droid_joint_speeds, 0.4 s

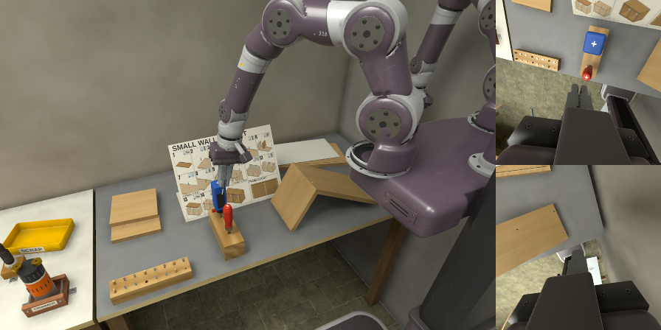R joints 14 36 15 117 -2 13 -1, 381 -272 1119, -1 -1 -100, -20 -98 1, 0. L joints 35 22 55 77 -25 20 -12, 365 442 1094, 1 19 -98, 0 -98 -19, 6. Torso joints 973. Base. Camera -338 649 1659, 76 -31 -57, -39 -92 -2

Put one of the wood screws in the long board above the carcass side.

[0.00, 0.00, 0.00, 0.00, 0.00, 0.00, 0.00, 1.00, -0.85, -0.34, 0.37, -0.06, -0.43, 0.22, 1.22, 1.00, 0.000, 0.000, 0.000, 0.000]
